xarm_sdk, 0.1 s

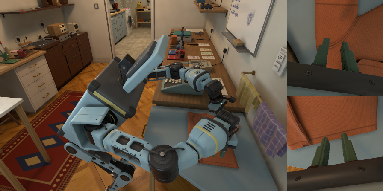R 643 -184 797, 3 0 -100, 100 -1 3, 24. L 707 90 802, 39 -1 -92, -62 -75 -25, 24. Base. Camera 424 -732 1459, -18 82 -55, 98 19 -4
right.set_servo_cartesian([642.5, -184.5, 797.2, 178.3, 0.0, 89.7])
right.set_gripper_position(188)
left.set_servo_cartesian([707.5, 90.3, 802.1, -164.7, -17.0, -44.1])
left.set_gripper_position(184)
base.move(0.0, 0.0, 0.0)

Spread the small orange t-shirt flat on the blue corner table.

right.set_servo_cartesian([648.5, -184.7, 796.6, 178.2, 0.0, 89.7])
left.set_servo_cartesian([712.0, 90.3, 800.8, -166.1, -20.9, -37.1])
base.move(0.0, 0.1, 0.0)
